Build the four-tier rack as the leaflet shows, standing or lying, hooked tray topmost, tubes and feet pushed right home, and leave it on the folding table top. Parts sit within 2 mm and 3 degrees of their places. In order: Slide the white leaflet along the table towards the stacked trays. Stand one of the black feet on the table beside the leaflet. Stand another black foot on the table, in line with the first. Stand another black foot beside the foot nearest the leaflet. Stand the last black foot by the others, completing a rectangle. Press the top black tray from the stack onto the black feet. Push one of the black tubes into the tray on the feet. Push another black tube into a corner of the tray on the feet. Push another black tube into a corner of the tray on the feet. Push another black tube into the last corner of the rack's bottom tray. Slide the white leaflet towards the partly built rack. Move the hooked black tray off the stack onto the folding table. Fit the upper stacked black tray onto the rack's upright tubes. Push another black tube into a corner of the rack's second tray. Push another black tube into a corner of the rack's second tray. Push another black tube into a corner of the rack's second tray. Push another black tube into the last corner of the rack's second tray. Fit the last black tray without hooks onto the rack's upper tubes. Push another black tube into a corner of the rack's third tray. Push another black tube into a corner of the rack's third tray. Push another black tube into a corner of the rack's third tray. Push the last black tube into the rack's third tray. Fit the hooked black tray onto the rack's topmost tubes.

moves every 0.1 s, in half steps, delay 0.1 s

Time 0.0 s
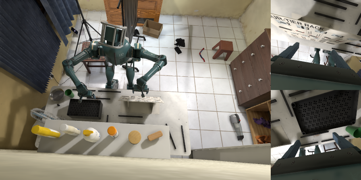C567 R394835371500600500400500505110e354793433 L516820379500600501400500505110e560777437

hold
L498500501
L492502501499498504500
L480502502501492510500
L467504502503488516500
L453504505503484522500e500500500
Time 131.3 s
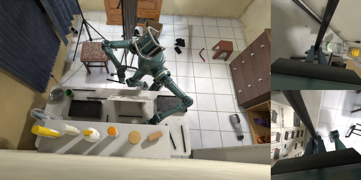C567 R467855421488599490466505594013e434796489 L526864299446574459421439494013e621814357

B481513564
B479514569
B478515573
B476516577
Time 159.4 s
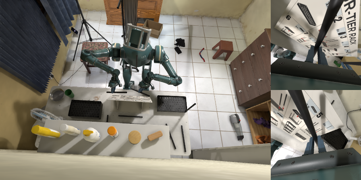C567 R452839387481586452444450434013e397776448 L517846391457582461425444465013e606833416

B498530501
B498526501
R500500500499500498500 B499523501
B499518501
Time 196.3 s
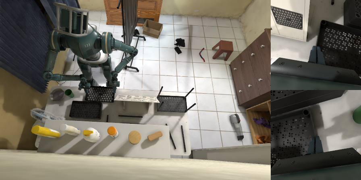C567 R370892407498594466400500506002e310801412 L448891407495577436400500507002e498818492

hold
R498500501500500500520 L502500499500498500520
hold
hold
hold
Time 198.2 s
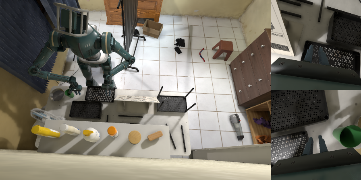C567 R356870391499596474400500506019e294780410 L433869388497582443400500506019e491827473

R447496427509500501500e483472506 L448494418507500502500
R449502428508498499500e490482503 L447500421509500501500
R454512435506498500500 L451510428508500499500
R462520447506500500500 L461520439506500500500
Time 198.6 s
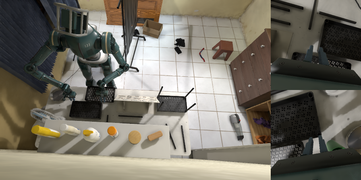C567 R344870375499598480400500505019e289774412 L422869370497585448400500505019e476833455

R476526466 L474526460
R488526483502500499500 L487526481502500499500
R496518495 L496518493
R499510498 L499510498
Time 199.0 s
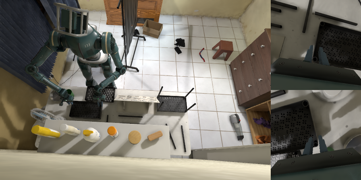C567 R339875369499599483400500505019e290776412 L417874363498587450400500505019e468834446

hold
hold
hold
R498508501 L501514497
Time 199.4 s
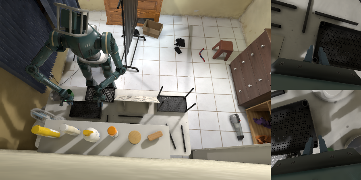C567 R339876369499598483400500505019e291777412 L417875363498587450400500505019e467834446

R500518500501502502500 L504528492501502502500
R500528500 L503534495
R500530500 L501534497
R500526500 L498528501
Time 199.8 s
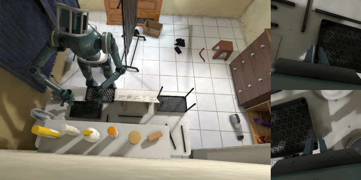C567 R339880369498599483400499506019e292779411 L417881362497587450400500506019e467834447

R501520502 L500520500
R500510500 L501510502
hold
L500500500
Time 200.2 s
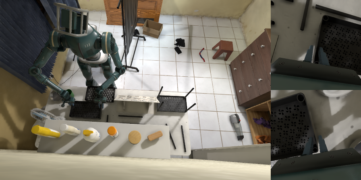C567 R339884369498599483400499506019e293782411 L417884362497587450400500506019e466834447

R500500500499500498481 L500500500500500500481
Re501494497
hold
R502500499
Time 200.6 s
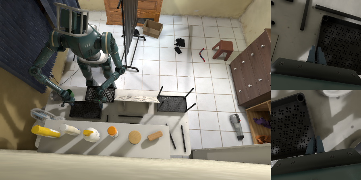C567 R339884369499598483400500506003e293782411 L417884362497587450400500506004e466834447

hold
hold
R500464500 L502464499
R500426500 L502428499
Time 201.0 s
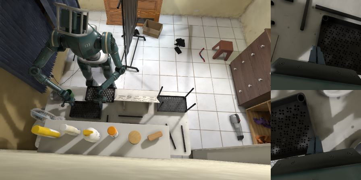C567 R339883369499599483400500506002e294781411 L417884362497587450400500506002e466834447

R508416499 L511416501
R519424500e492456496 L520424504e527488487
R530422501e500456494 L532422502
R541414503501500502500e506458492 L544416505500500500500
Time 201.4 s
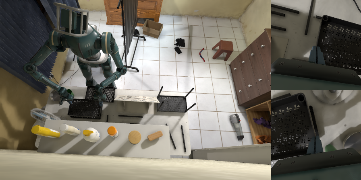C567 R343866369499598482400500506002e290772411 L420866362497587450400500506002e470833445

R546412506e515454487 L551412507
R548412505 L552414506
R549414503 L552416506
R550414505 L554416505500498500500
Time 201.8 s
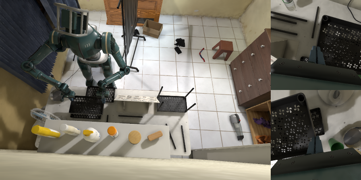C567 R353846370499598482400500505002e292762409 L431847364497587450400500506002e478829443

R550416505 L555416507
R552416504500500500500e532454488 L557416507
R552416504 L556418505
R552416504501500502500 L557418507e542458482
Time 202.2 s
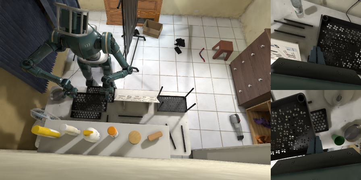C567 R365828371499598482400500505002e298753406 L442828365497587450400499505002e485823439

R548424505 L552424506e559444481
R544432505 L547432503e562436484
R532448502500500500500 L537448503e553444493
R523462501 L526462502e541454497
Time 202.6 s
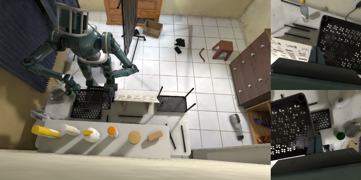C567 R376812372499598482400500504002e305745404 L453812366497587450400500505002e496812435

R510480499 L515480501500498500500e523474501
Le509490501
R497500499
hold
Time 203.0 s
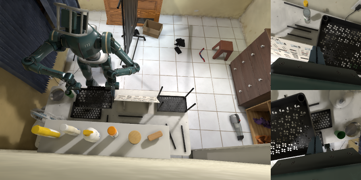C567 R378808372500598482400500504002e308743404 L456809367498587450400500504002e502806435

hold
R497502499501500502500 B500501500
B500503500
B499506500
B499508500
R498500501 B499510500
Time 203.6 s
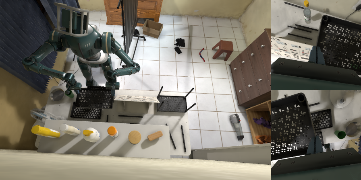C567 R379808372500598483400500503002e310743404 L457809367498587451400500504002e503806435

B499513500
B498515500
B498517500
B498519500
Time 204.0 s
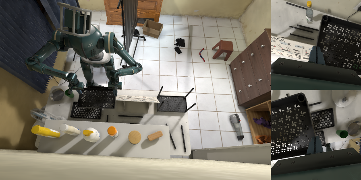C567 R385808373499598483400500503002e315743404 L462809367498587451400500504002e508806435

B498521500
B498523499
B497525499
B497526500
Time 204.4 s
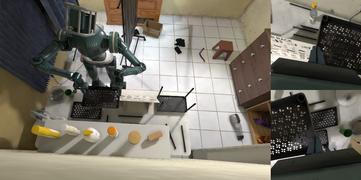C567 R394808373499598483400500504002e324743405 L471809368498587451400500504002e518806436

B497528500
B497530500
B496532500
B496533500
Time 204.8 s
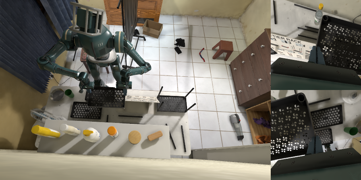C567 R406808374499598483400500504002e337743406 L484809369498587451400500504002e530806437

B496534499
B497535499
B497536500
B496537500
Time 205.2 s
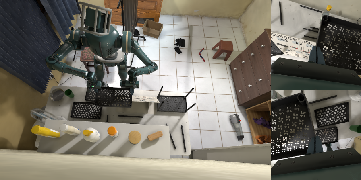C567 R421808375499598482400500504002e351743407 L499809370498587451400500504002e545806437

B495538500
B496539500
B496539500
B496539499
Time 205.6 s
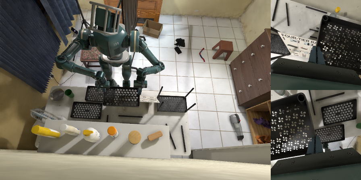C567 R438808377499598482400500504002e368743408 L515809371498587451400500504002e562806439

B496540499
B496540500
B495540500
B495540500
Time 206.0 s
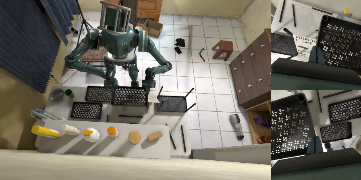C567 R455808378499598482400500504002e386743410 L533809372498587451400500504002e579806440

B496539499
B496538499
B496538500
B496538500
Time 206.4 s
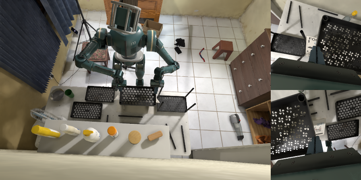C567 R473808379499598483400500504002e403743411 L550809373497587451400500505002e597806441

B496537500
B496536500
B496534500
B497533499
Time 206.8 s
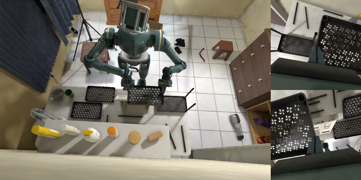C567 R489808380499598483400500504002e420743412 L567809374497587451400500505002e613806442

B497532499
B497530500
B497528500
B497527500
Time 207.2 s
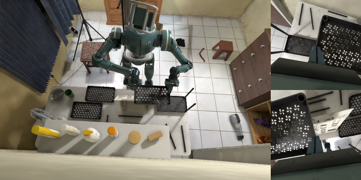C567 R503808381499598483400500504002e434743413 L581809375497587451400500505002e627806443

B497526500
B497524500
B497522500
B498520500
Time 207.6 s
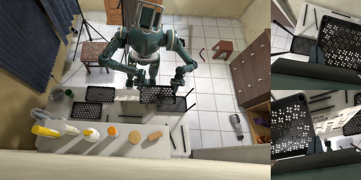C567 R515808382499598483400500504002e445743414 L592809376497587451400500505002e639806443

B498517499
B499515499
B499513500
B499511500
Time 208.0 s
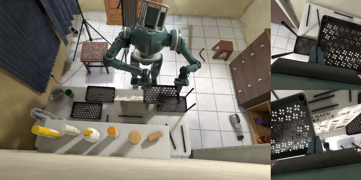C567 R523808382499598483400500504002e453743415 L600809376497587451400500505002e647806444

B499509500
B499507500
B499504500
hold
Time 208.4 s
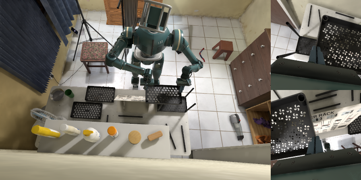C567 R527808383499598483400500504002e457743415 L604809377497587451400500505002e651806444

B499503500
B497508500
B494515500
L504502499498500501500 B491521500
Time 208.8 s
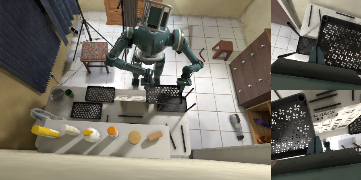C567 R528808383499598483400500504002e459743415 L605809377498587451400500505002e653806444

B489526500
B488529500
B487532500
B486534500
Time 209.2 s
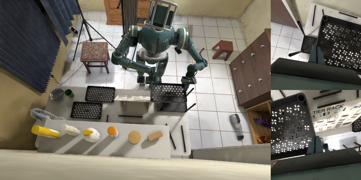C567 R539808387499598482400500504002e470743420 L617809381497587450400500505002e664806449

B486534500
B486532500
B487530500
B489527500
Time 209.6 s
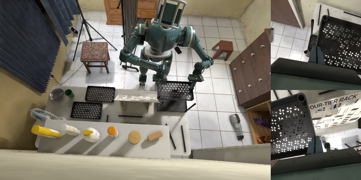C567 R555808393499598482400500504002e485743425 L632809387497587450400500505002e679806454

B491522500
B493516500
B495510501
hold
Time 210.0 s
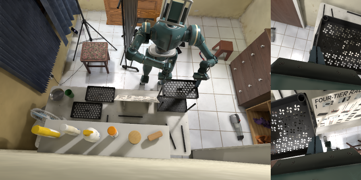C567 R565808397499598482400500504002e495743429 L643809391497587450400500505002e689806458

hold
hold
hold
hold
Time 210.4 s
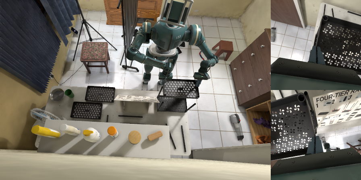C567 R566808397499598482400500504002e496743429 L643809391497587450400500505002e690806459

R499512498 L498512494e510492505
R496526495500502500500 L494526489500502500500e516488510
R496528495 L496526493e512494511
R499520496 L499520498
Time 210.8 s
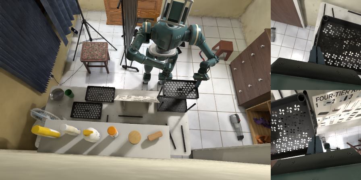C567 R565811397499598482400500505002e496744429 L643812390497587451400500505002e692804459

R500512500 L500514500
R500506500
R500502500 L500502500
hold
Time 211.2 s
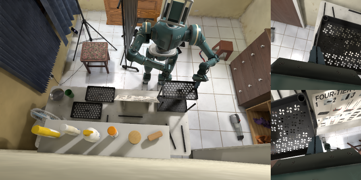C567 R565814396499598482400500505002e497746428 L643815390497587450400500505002e692804461

hold
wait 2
R498502482 L496500482
R495504466 L495504466
R495506459 L493506460
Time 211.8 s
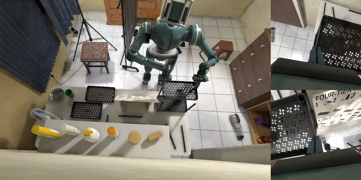C567 R565814395499598482400500505002e497746428 L643815388497587450400500505002e692805460

R496506461 L495504464
R498508473 L496506476
R499508485 L498508486
R500506494
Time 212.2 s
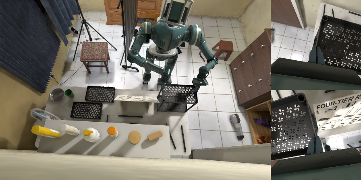C567 R564816387499598483400500505002e498748427 L642816381497587451400500505002e688805456

hold
L498500501
hold
L498500501
R500504500 L498502501
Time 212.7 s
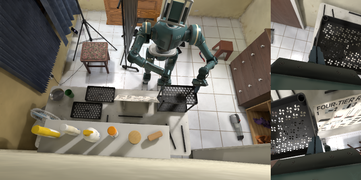C567 R564817386499598482400500505002e499749427 L642817380497587450400500505002e688805455

R500506500 L498506501
R500510500 L498510501
R502510499 L500510500
R502510499 L500508500
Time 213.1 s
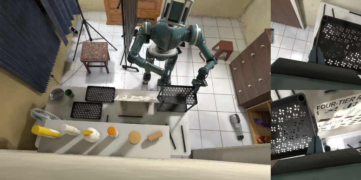C567 R564818386499598482400500505002e499750427 L641819380497587450400500505002e688806456

R502510499 L498508501
R500510500 L498510501
R500508500 L498510501
R502506499
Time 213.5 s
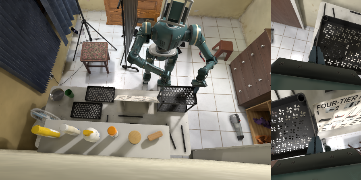C567 R564821386499598482400500505002e499751427 L642821380497587450400500505002e688807457

L500502500
L498502501
L498502501500500500500
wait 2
R500502500500500500520 L498502501500500500520
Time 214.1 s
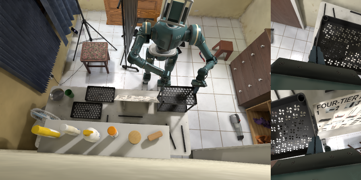C567 R564821386499598482400500505002e499751427 L642822380498587450400500505002e688807457

hold
hold
hold
hold
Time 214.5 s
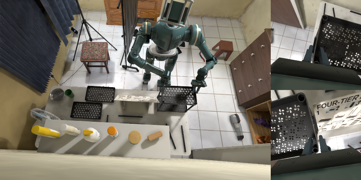C567 R564821386499598482400500505022e499751427 L641822380498587450400500505022e688807457

hold
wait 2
R501460508e497474505 L501460508
R501422515501500497500e489454512 L503422516
R496422512504510494500 L506414517e508464474
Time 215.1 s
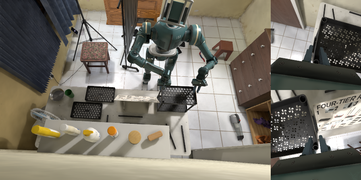C567 R564815387499598482400500505022e499749427 L642816381498587450400500505022e688806456

R489446504511520490510 L509426516e523450480
R482464491515526487500 L515424514e537428486
R476476485517528486500 L522418516e542416495
R475484481516530484500 L527412518e540412501
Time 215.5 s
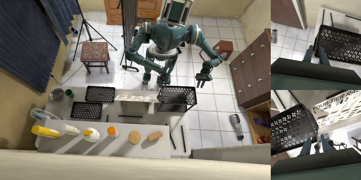C567 R561804387505599490402507520032e495744430 L644798385498587450400500505022e693795452

R474488479518532484500 L528412520500502500500e539414510
R474492479518530484500 L530414520e532416515
R473494475516530484500 L531414517e523426513
R475496476517530486500 L529416518e517434513
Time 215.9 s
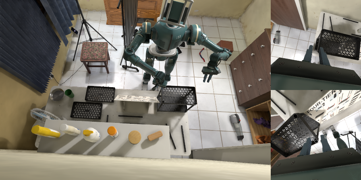C567 R555802382517599500411515544032e490747431 L651779389498587450400500505022e701775453

R475496476517530486500 L530416520e513438513
R478498478515528487500e492506502 L529422518e508446512
R481500481513526487500e490514503 L526432515e506452511
R487498487510520491500 L520446510e502464508
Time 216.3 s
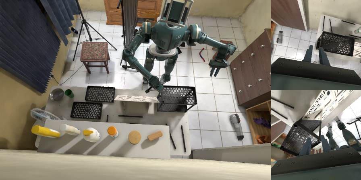C567 R550801377528596507425517564032e488749431 L657761393497587450400500505022e704762456

R494498494508514493500 L515462508e503472510
L508482504
R499500498501502497500 L503494501
hold
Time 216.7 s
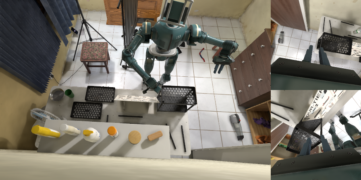C567 R549801376533594509432517571032e487751431 L660754395497587450400500505022e705756458

hold
hold
hold
B502498500
B507494500
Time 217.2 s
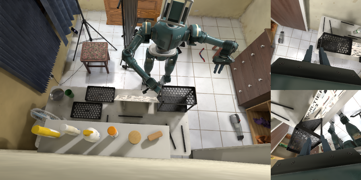C567 R549801376534594509432517571032e487751432 L660754394497587450400500505022e705756458

B513487500
R499502498500500500500 B520481499
R497502499 B526476499
B530472499
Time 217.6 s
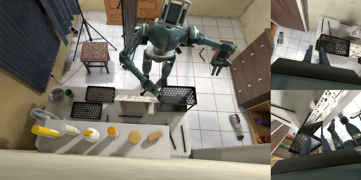C567 R542801370533594509432518571032e481751427 L653754388497586450400500505022e699756453

B534468500
B536467500
B536466499
B535467499
